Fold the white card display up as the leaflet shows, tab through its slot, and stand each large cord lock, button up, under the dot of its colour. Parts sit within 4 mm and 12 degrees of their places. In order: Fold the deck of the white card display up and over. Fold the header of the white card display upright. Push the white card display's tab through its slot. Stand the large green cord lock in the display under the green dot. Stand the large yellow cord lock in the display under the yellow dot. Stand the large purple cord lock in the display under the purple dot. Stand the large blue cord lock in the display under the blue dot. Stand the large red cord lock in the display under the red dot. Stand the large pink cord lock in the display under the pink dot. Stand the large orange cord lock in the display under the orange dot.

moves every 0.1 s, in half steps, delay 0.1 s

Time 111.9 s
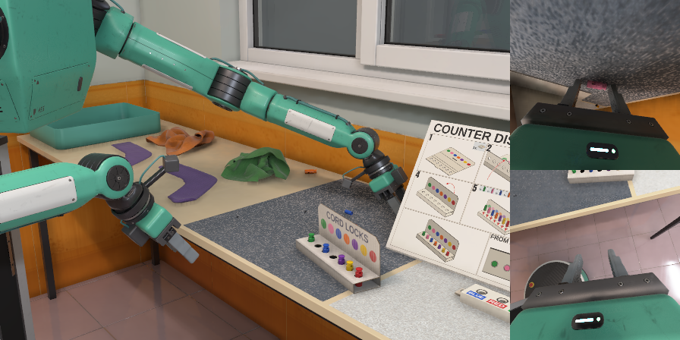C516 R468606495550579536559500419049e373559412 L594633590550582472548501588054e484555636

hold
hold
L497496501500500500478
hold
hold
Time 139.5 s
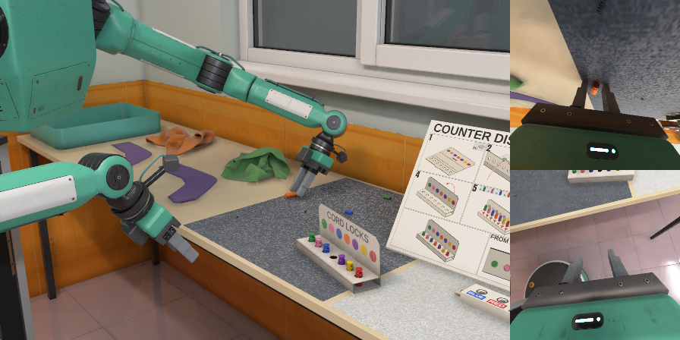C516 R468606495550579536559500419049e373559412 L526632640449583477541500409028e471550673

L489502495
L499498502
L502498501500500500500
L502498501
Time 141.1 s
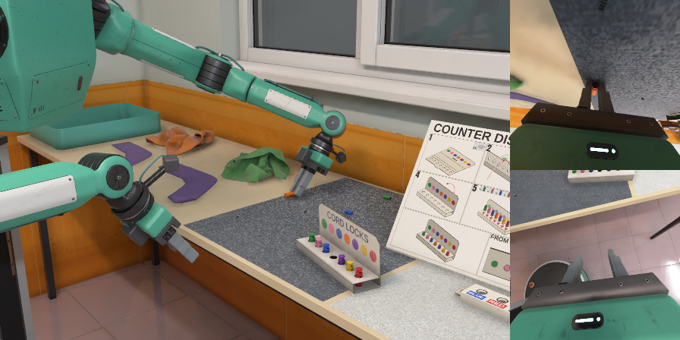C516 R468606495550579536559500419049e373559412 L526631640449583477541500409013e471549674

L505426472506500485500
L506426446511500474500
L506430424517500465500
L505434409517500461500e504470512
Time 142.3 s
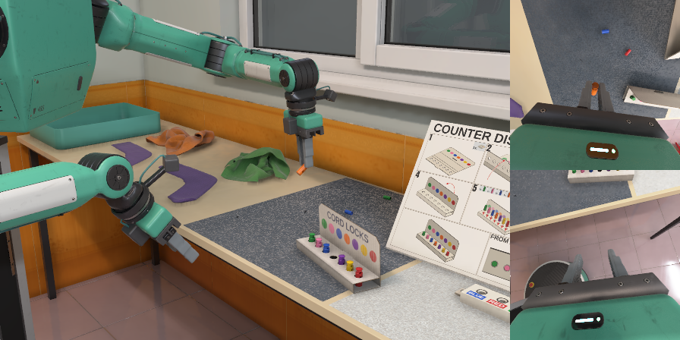C516 R468606495550579536559500419049e373559412 L530598592510599504540500409013e478539670

L504494386515500464500e546508395
L504500389515500464500e540508389
L504504389515500464500e535510383
L502514392517498465500
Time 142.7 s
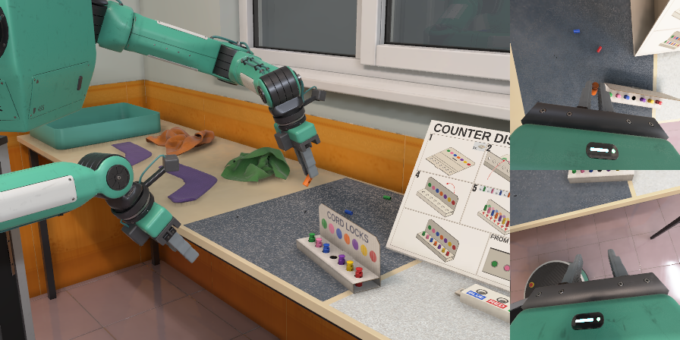C516 R468606495550579536559500419049e373559412 L531597568535593515540500408013e487541650

L502522392517500461500
L503534397518500459500
L504544403518500459500
L505548411517500461500
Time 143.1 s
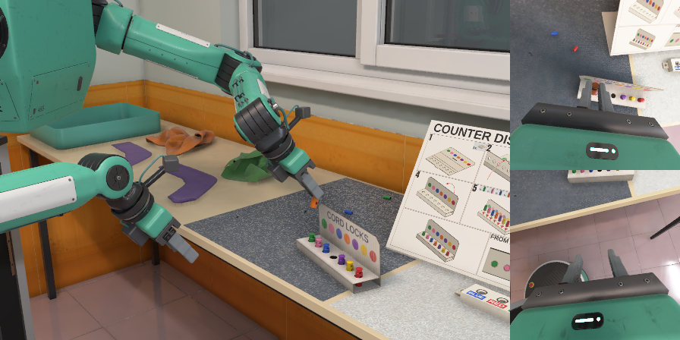C516 R468606495550579536559500419049e373559412 L532602546558577526541500409013e490545623

L506552424516502463500
L515548454511502474500
L522544486506500487500
L528540509
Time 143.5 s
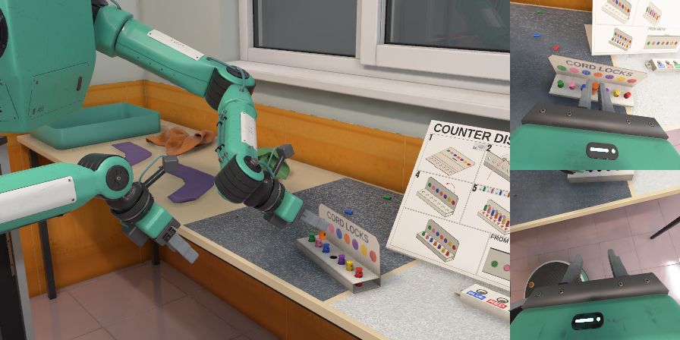C516 R468607495550579536559500419049e373559412 L533612530575557533540500408013e485551600

L527534514
L516520511
hold
hold
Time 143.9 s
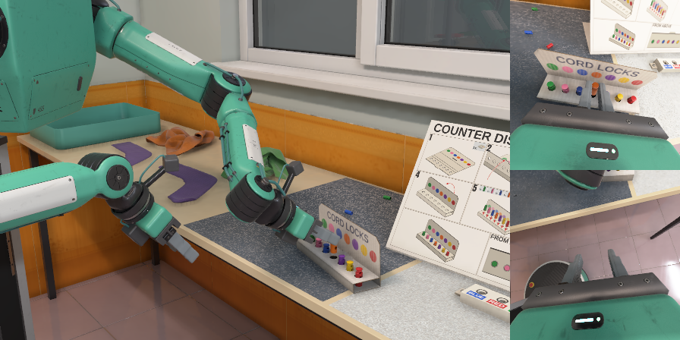C516 R468606495550579536559500419049e373559412 L538619531576556534541500409013e483554598

hold
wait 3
L499498504
hold
hold
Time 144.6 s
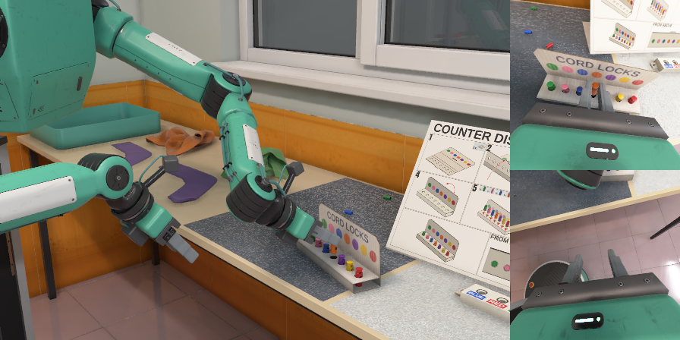C516 R468606495550579536559500419049e373559412 L539619531576556534541500409013e484554599

hold
L499500502498502499500
L499504502
L498508503500504500500
L498510503
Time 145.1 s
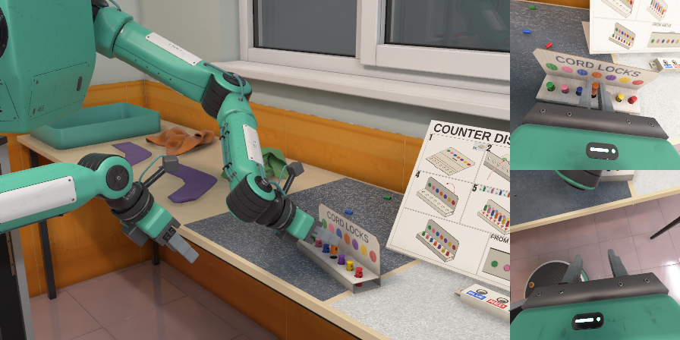C516 R468606495550579536559500419049e373559412 L539620532576556533540499408013e484554599

L501510503
L499508502
L499508502
L499512502
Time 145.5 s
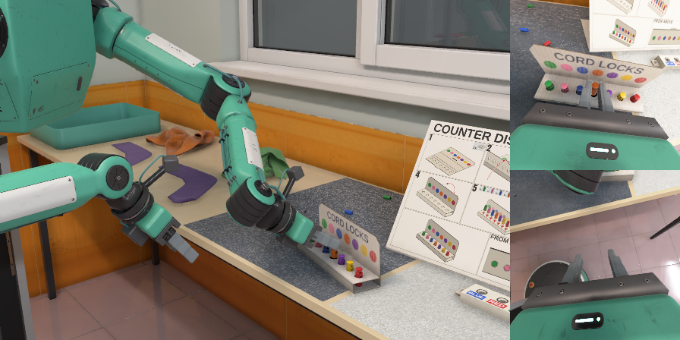C516 R468606495550579536559500419049e373559412 L539622532577556532539500408013e483555599

L499498502
hold
hold
hold
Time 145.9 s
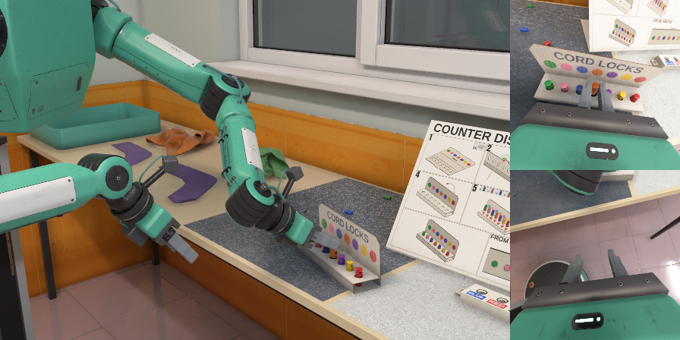C516 R468607495550579536559500419049e373559412 L539622532577556532539500408013e483555599

hold
hold
L498494503
L498490503
L499490502
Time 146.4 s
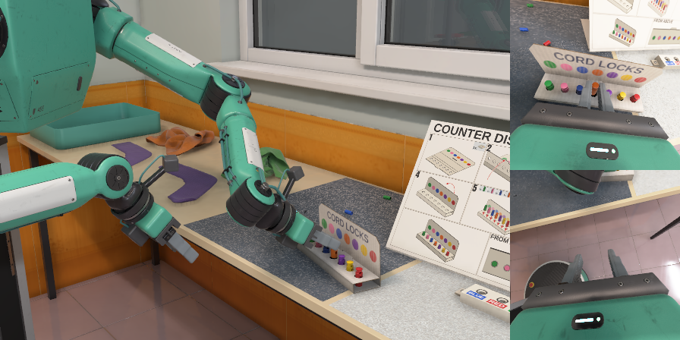C516 R468606495550579536559500419049e373559412 L539622532576556532539500408013e483555599

L499494502
hold
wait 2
L499496502498498503500
L498496499496498509500
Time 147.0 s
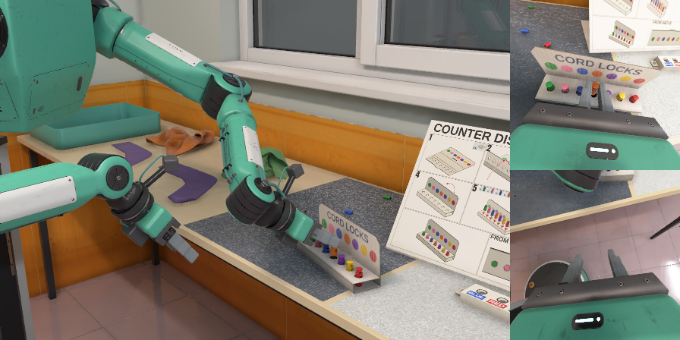C516 R468606495550579536559500419049e373559412 L539621532576556532539500408013e483555599

L497498498498500511500
L497504501498500506500
L499508502
L499510502
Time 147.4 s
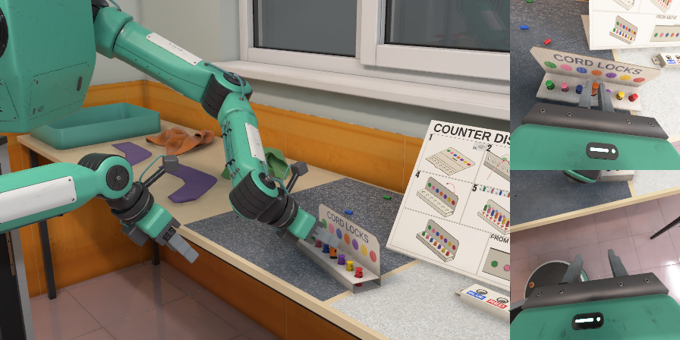C516 R468606495550579536559500419049e373559412 L538621531573561532539501408013e484554600

L499510502
L498510503
L498510503
L499508502
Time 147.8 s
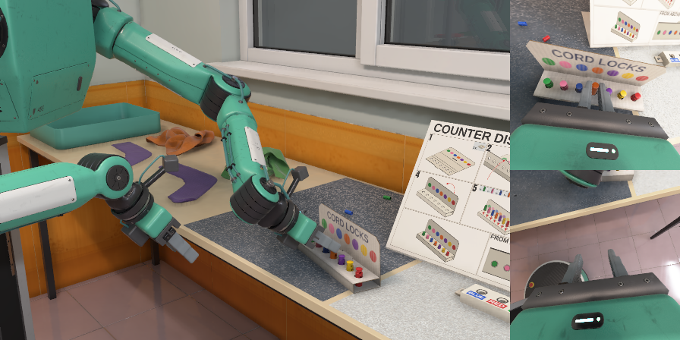C516 R468606495550579536559500419049e373559412 L539623531573561532540501408013e483555599

L499510502
L499510502
L497508501500500500510
L499500502500500500508
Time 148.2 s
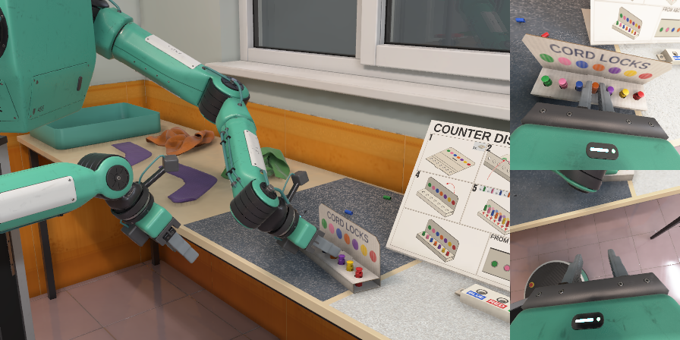C516 R468606495550579536559500419049e373559412 L539626531573561532540501408013e482557599

L499498502
hold
hold
hold
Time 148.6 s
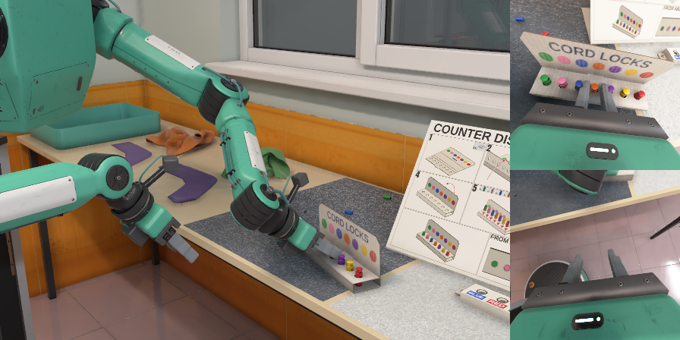C516 R468606495550579536559500419049e373559412 L539626531573561532540501408021e482557598

L482480495
L466464489
L460456487
L459460493499504502500
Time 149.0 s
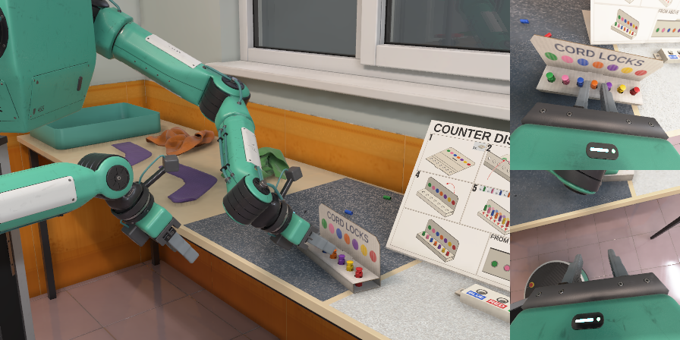C516 R468606495550579536559500419049e373559412 L534622529573561532539500408021e482556599

L454464514500514507500
L448468540500524514519
L443472568500534517500e526472617
L436476585499538519528e520466636
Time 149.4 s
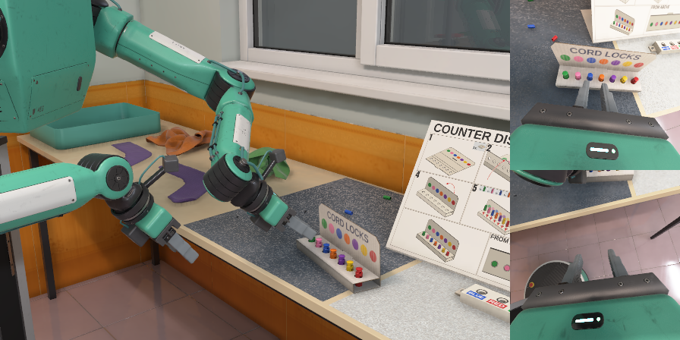C516 R468607495550579537559500419049e373559412 L525615533572566522528502404033e486553608

L434478593497540518500
L432476594499540516500
L432476594500540514500
L437478588498540513500
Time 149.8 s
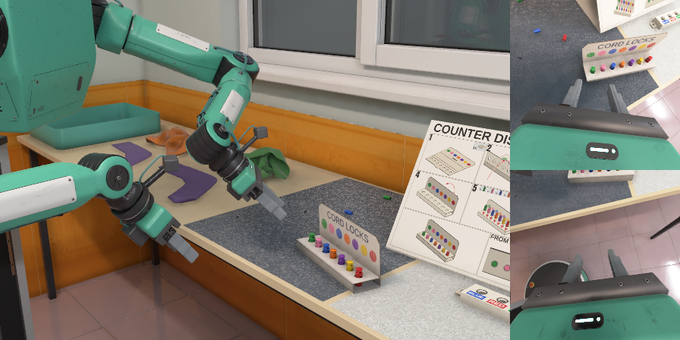C516 R468606495550579537559500419049e373559412 L511610552567574501499503400050e488546637

L448484571496538512500
L463488550497530508500
L479494527499516504500
hold
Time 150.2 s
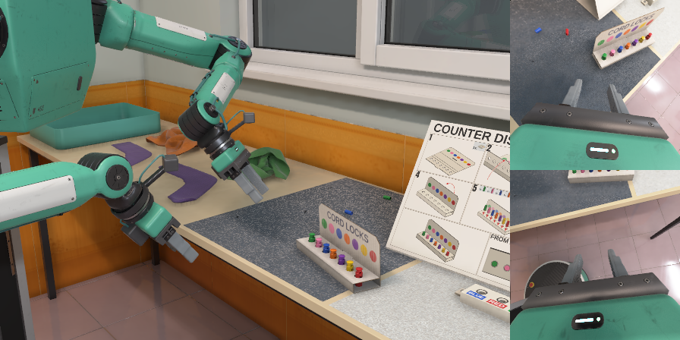C516 R468606495550579536559500419049e372559412 L502606565560578484475500403050e484538660

hold
hold
hold
hold
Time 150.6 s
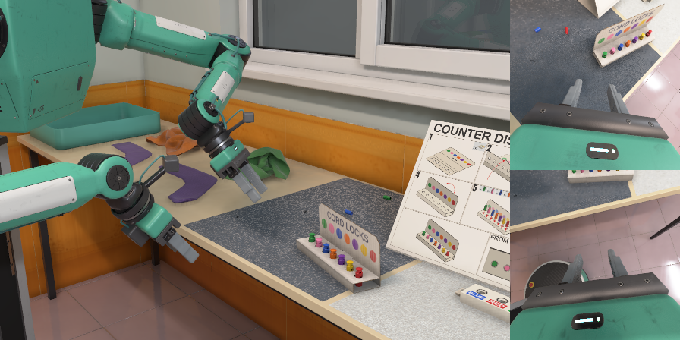C516 R468606495550579536559500419049e373559412 L502606565560579484475500403050e483538662

hold
hold
hold
hold
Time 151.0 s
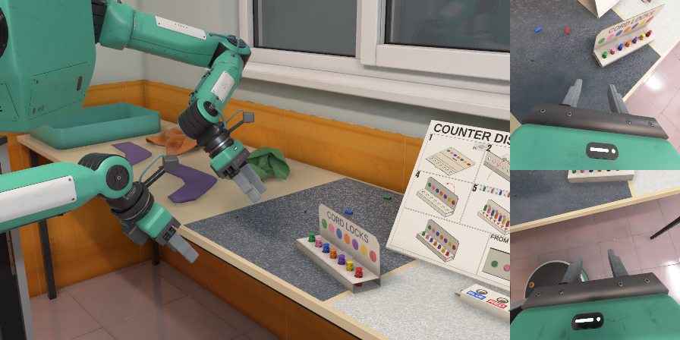C516 R468606495550579536559500419049e373559412 L502606565560579484475500403050e483538662

hold
hold
hold
hold
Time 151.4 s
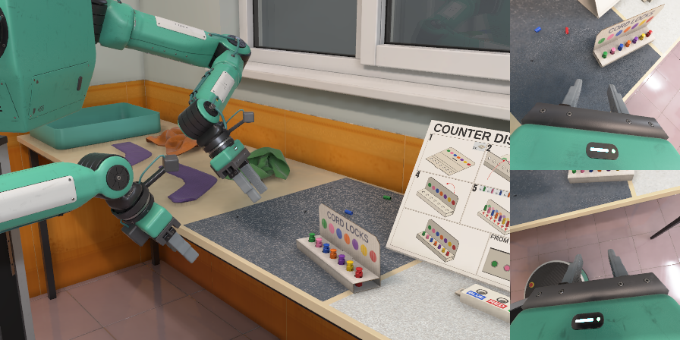C516 R468606495550579536559500419049e373559412 L502606565560579484475500403050e483538662

done
